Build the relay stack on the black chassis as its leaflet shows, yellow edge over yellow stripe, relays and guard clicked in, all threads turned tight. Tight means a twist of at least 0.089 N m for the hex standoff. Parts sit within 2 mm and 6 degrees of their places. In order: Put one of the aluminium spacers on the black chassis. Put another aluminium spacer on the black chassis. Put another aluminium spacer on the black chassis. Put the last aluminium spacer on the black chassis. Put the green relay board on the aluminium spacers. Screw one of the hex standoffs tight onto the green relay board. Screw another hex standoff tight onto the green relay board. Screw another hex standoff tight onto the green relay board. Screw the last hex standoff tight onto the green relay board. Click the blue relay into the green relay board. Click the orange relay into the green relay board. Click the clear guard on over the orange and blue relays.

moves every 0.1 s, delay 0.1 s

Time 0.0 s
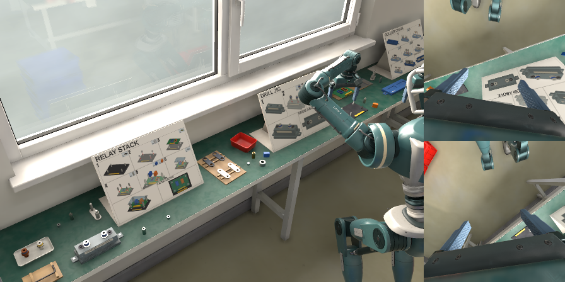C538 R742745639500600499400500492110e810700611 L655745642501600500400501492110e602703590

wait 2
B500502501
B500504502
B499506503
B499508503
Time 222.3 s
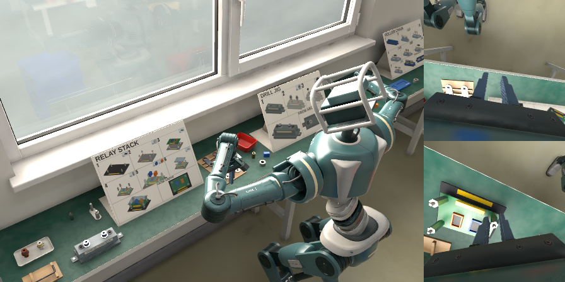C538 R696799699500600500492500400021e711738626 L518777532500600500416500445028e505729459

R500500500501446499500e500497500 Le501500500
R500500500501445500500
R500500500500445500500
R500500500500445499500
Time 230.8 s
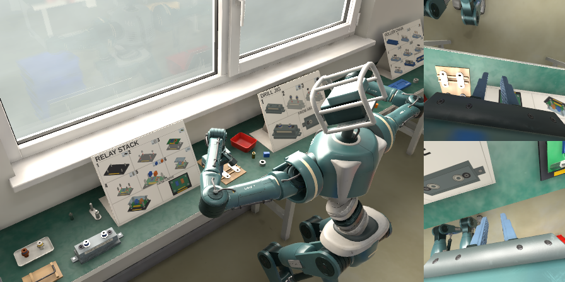C538 R668782659500600500574500567028e726734612 L506774538499600502417500445028e503728463

R484497478500454500500
R484497478500455500500
R484497478500454500500
R485497478500454500500
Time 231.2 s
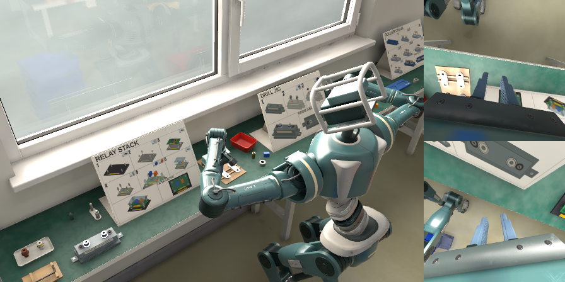C538 R661781649500600500515500599028e726734613 L506774538499600502417500445028e503728463

R485497478500454500500
R485497478500454500500
R484497478500454499500
R484497478500454499500
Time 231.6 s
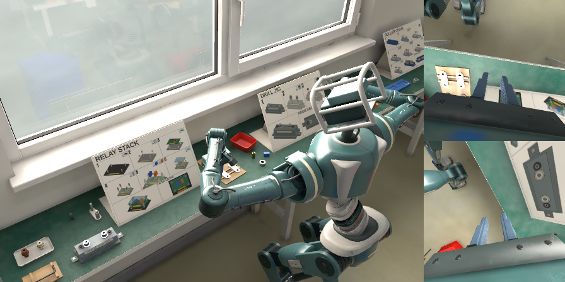C538 R655780640500600500449500586028e724734615 L506774538499600502417500445028e503728463

R485497479500455500500
R486497480500458500500e494497507 Le501500500
R487497482500462500500e493496507 Le501500500
R490498487500472500500
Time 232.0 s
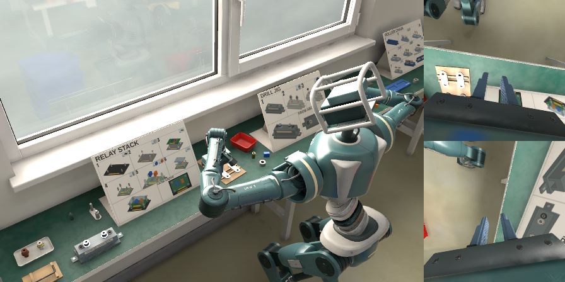C538 R648778630500600500405500532028e721733618 L506774538499600502417500445028e503728463

R494499491499482500500
R498499496499492500500
R500500499500498500500
hold
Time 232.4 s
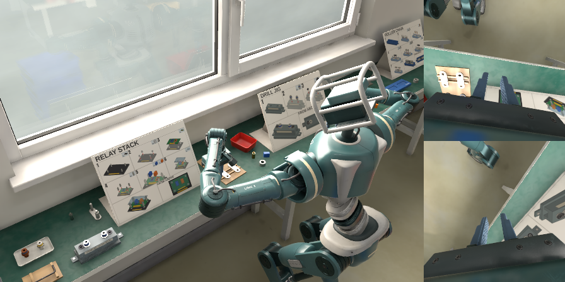C538 R646778628500600500401500516028e720733619 L506774538499600502417500445028e503728463

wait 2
B500501500
B500504500
B500508500
B500512500
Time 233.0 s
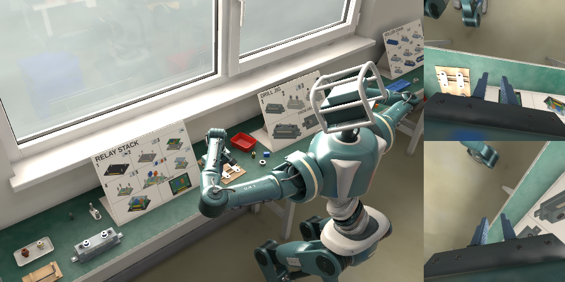C538 R646778627500600500401500516028e718733618 L506774538498600502417500445028e502728462

B500515500
B500518500
B500520500
B500523500
